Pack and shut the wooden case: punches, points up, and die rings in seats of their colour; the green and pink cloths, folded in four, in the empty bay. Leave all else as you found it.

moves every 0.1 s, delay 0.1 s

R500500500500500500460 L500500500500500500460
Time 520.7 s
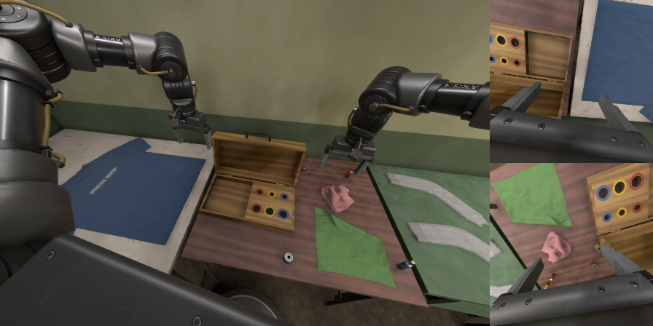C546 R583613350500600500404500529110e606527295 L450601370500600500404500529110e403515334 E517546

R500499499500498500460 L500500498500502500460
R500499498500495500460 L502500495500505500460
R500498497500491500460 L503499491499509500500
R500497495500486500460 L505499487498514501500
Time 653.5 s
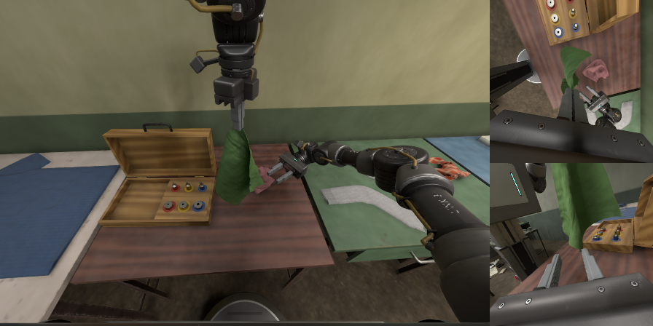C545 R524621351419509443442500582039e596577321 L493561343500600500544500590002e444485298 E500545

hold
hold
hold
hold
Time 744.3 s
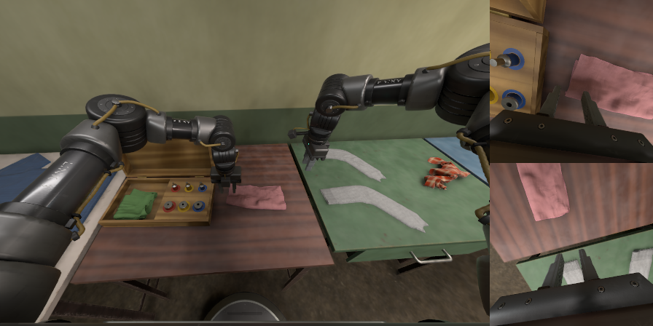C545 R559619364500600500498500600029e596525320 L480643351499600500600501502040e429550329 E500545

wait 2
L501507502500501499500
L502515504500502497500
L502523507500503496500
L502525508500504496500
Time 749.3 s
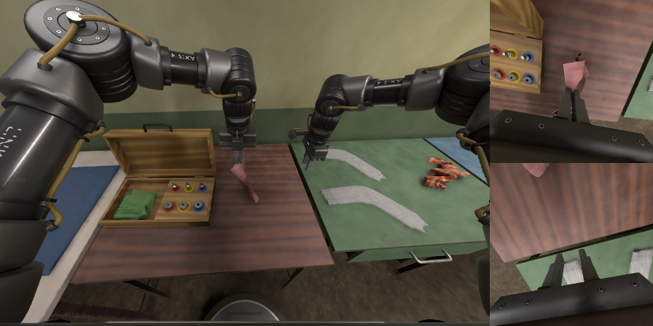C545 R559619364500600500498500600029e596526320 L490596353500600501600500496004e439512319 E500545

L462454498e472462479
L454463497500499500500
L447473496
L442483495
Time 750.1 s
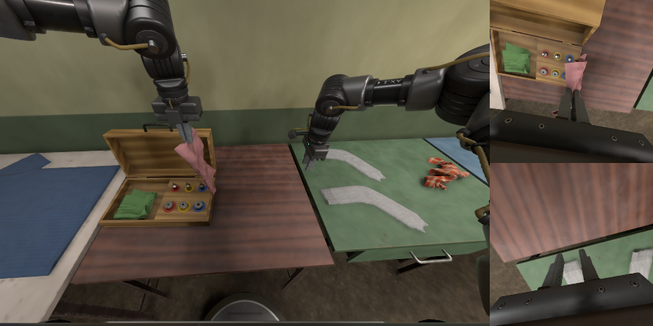C545 R559619364500600500498500600029e596526320 L448577349500600500600500499004e405497305 E500545

L440494493e458497477
L440495493
L442498494500499501500
L448509495
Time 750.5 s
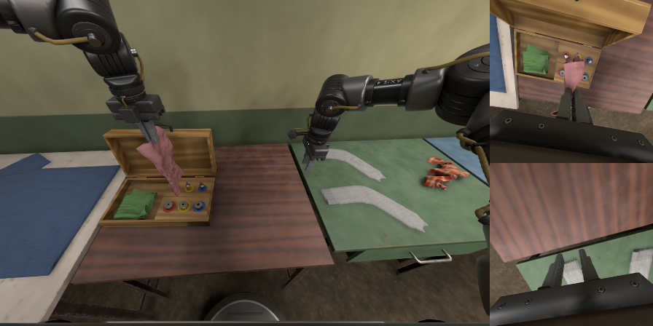C545 R559619364500600500498500600029e596526320 L425576347500600500600500500004e389497296 E500545

L455521497500499501500
L465530498
L471533500
L472531500
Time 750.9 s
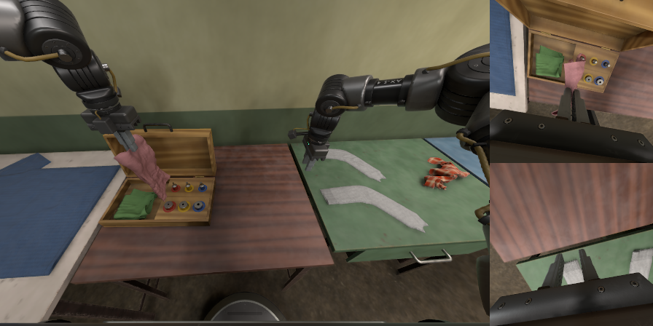C545 R559619364500600500498500600029e596526320 L409586346500600500600500501004e378505294 E500545

L469527500
L466523499
L465520499
L466520499
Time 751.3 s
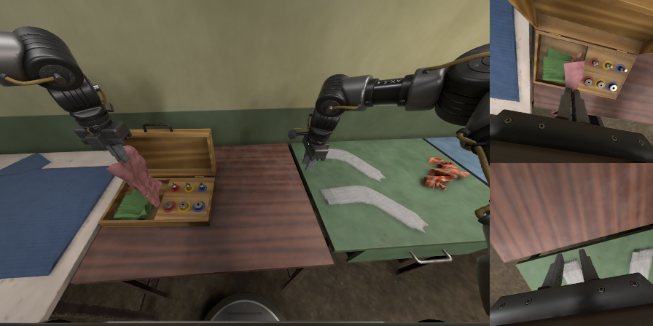C545 R559619364500600500498500600029e596526320 L396596346500600500600500501004e370512292 E500545

L468521500
L469523500
L469525499
L469525499
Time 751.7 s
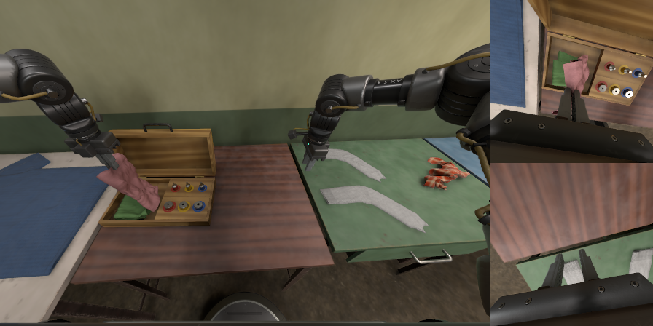C545 R559619364500600500498500600029e596526320 L383605345500600500600500501004e364518289 E500545

L469525500e486522495
L469525500
L470525499e488524497
L470525500e490523498
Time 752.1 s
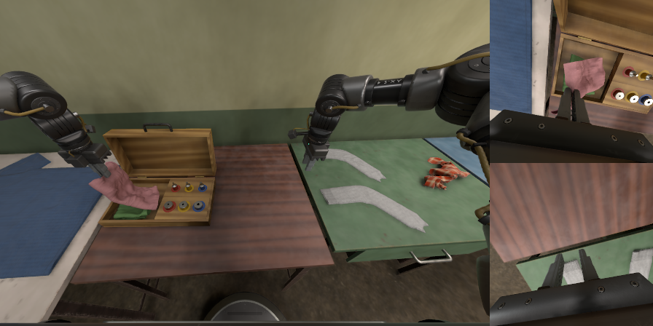C545 R559619364500600500498500600029e596526320 L371615345500600500600500501004e360527288 E500545

L470524500
L474521500
L481515499
L490508499
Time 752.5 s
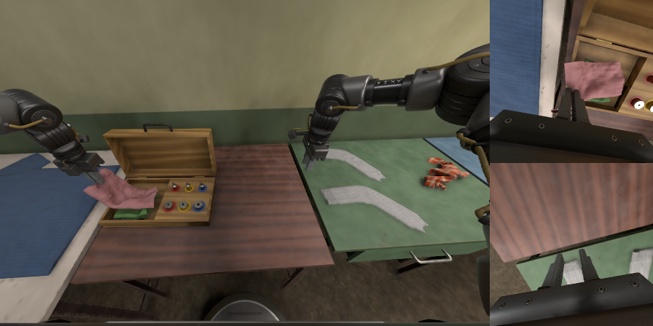C545 R559619364500600500498500600029e596526320 L360624345500600500600500501004e357533287 E500545

L496503500e498506499
hold
hold
hold
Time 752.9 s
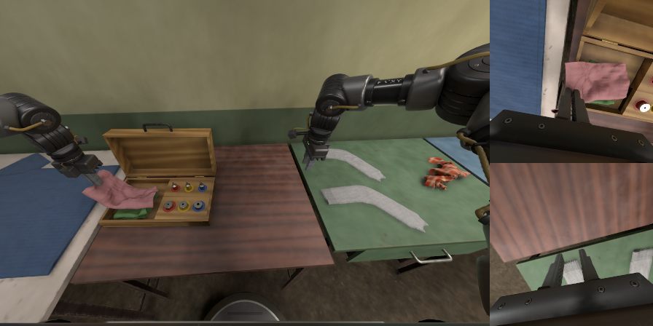C545 R559619364500600500498500600029e596525320 L359624345500600500600500501004e356535287 E500545

L508502497500497502500
L517504494500494505500
L526507493500491507500
L531509494499490508500
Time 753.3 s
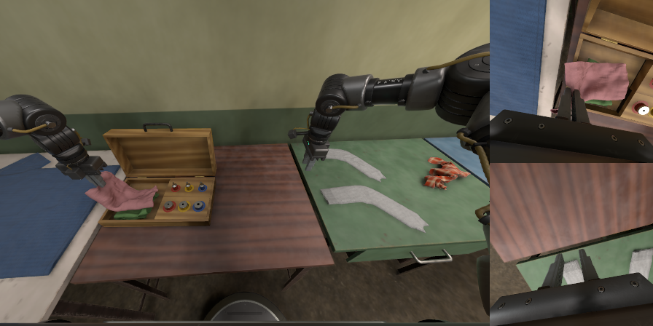C545 R559618364500600500498500600029e596525320 L365626343494600500599506508004e357535288 E500545

L533511496499490509500
L533513499498491509500
L532515503498493508500
L531517506498494507500
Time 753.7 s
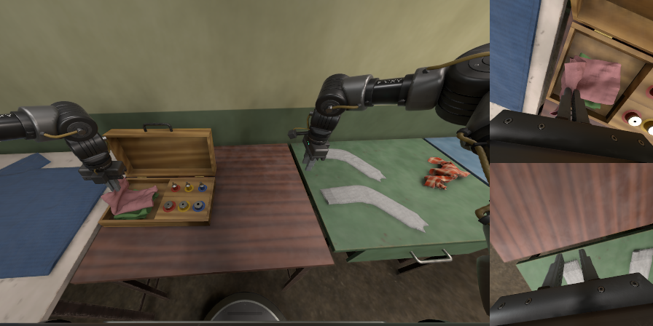C545 R559619364500600500498500600029e596525320 L378631343482598496596518520004e364536298 E500545

L530518507499495507500
L527519507499495507500e532508530
L523521506499497506500
L519523505499498505500
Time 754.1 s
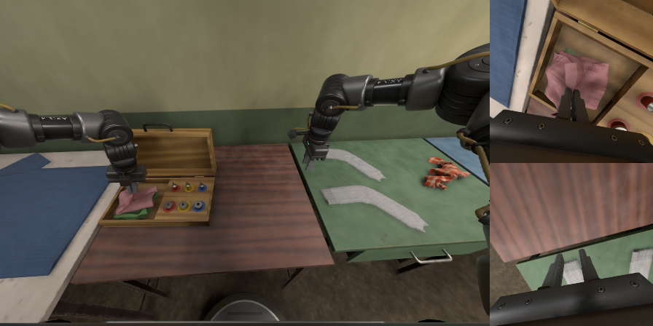C545 R559619364500600500498500600029e596526320 L389639346474596493593527525004e377540310 E500545

L516523504499499503500
L513521504499500502500
L509517503
L507513501
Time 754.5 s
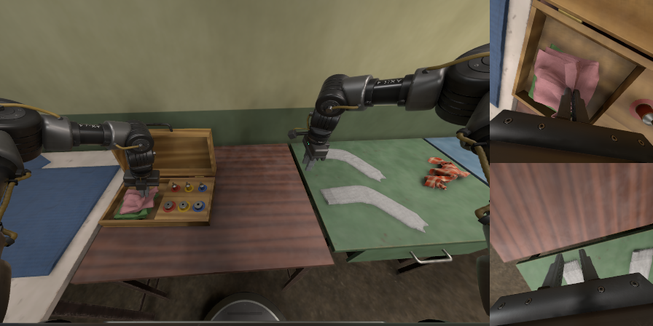C545 R559619364500600500498500600029e596526319 L394648347470595492592531525004e384546315 E500545

L504508500
hold
hold
hold
hold
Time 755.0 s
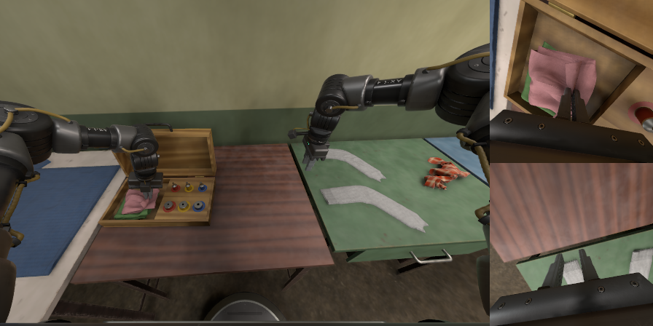C545 R559619364500600500498500600029e596526320 L395650347471595492592531525004e385547316 E500545

L500499500500500501510
hold
hold
hold
L503500501501500497500
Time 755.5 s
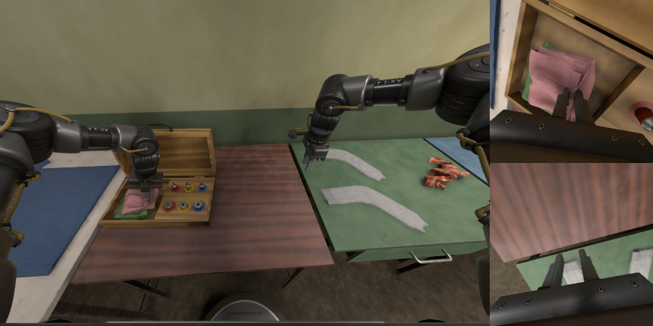C545 R559619364500600500498500600029e596526320 L395650347470595492592531525014e385547316 E500545

L509500503502500493500
L514499504503500489500
L517496504504500487500
L515490503504500487500
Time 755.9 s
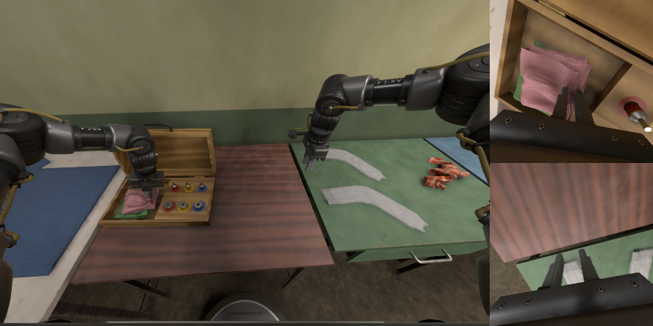C545 R559619364500600500498500600029e596526320 L400649349482598496595518526014e380547313 E500545

L510482502503500488500
L505473501502500490500
L502464500502500492500e484479484
L501464500502500495500
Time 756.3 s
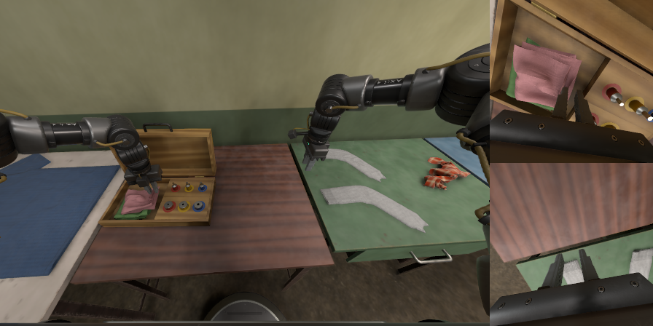C545 R559619364500600500498500600029e596526320 L403639350496600499596504527014e373542307 E500545

L500471500501500496500
L500483500
L500492500
hold
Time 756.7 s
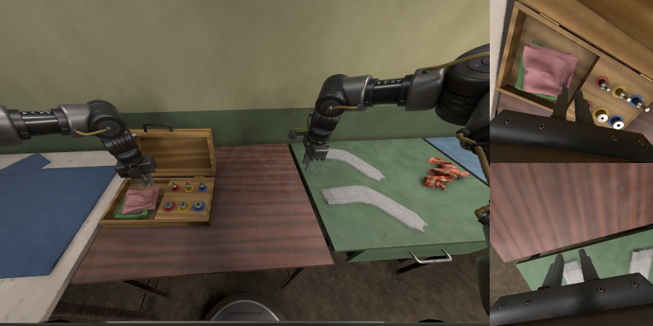C545 R559619364500600500498500600029e596526320 L403631350500600500596500527014e370537304 E500545

hold
hold
L500491500500500500526
L500481500
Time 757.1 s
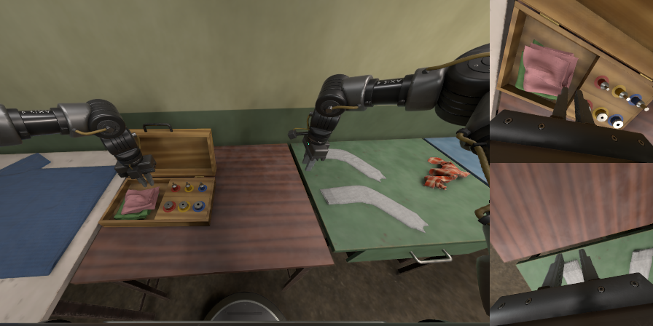C545 R559619364500600500498500600029e596526320 L403630349500600500596500527018e370537304 E500545

L500468500
L501460500
L501454500e504468492
L500453500e507463491
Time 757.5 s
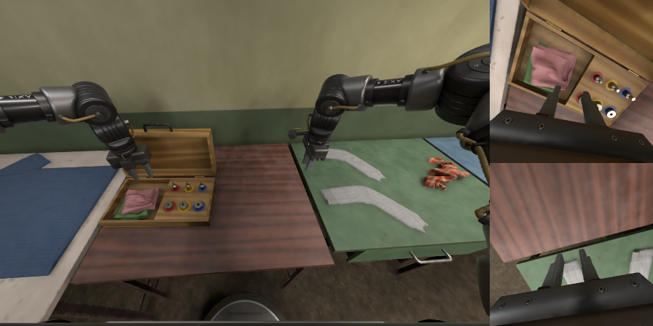C545 R559619364500600500498500600029e596526320 L403615350500600501596500527040e370528301 E500545

L500451501500498500500e508464491
L501451503500496499500e511464491
L502451505500494499500e513466492
L503452509500491498500e516467493
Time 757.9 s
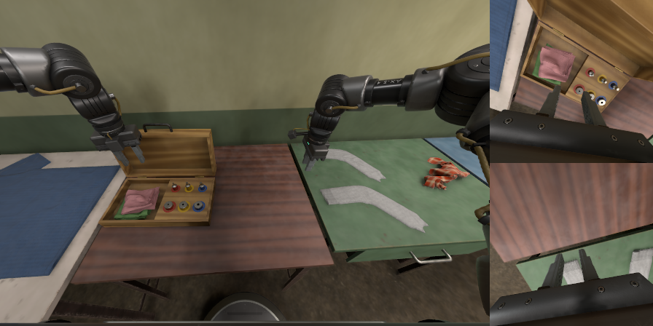C545 R559619364500600500498500600029e596526320 L403596351501600501595499531040e374514297 E500545

L504458513501486498500e517473496
L504467517501483497500e516481500
L504480519501482497500
L504490519502481497500
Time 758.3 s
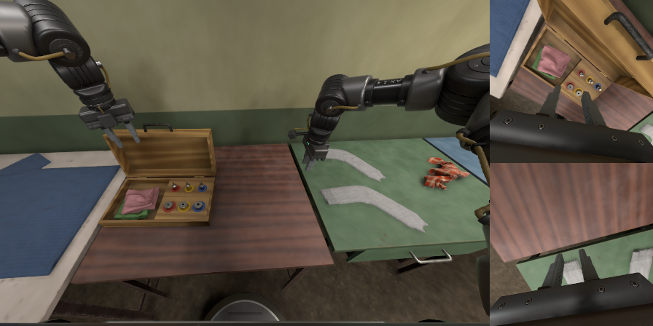C545 R559619364500600500498500600029e596526320 L404582357504600503586495551040e380506297 E500545

L504497519502481497500
L504499519503481497500
L505499519503481497500
L505500519503481498500
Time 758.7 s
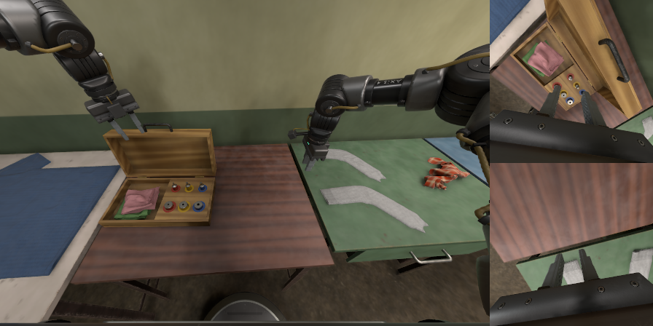C545 R559619364500600500498500600029e596526320 L406581365507599508569490571040e382508300 E500545

L504500519503482498500
L504500519503481498500
L503500520504481498500
L504500519504481498500
